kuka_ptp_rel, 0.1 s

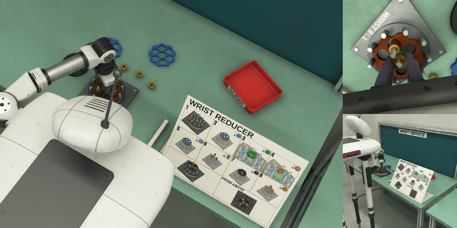R joints -102 101 84 128 78 89 5, 539 227 70, 0 0 -100, 51 86 0, 25. Torso joints 595. Base. Camera -302 -385 1791, 44 18 -88, 50 -86 7

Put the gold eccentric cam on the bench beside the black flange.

GRIP(0.1)
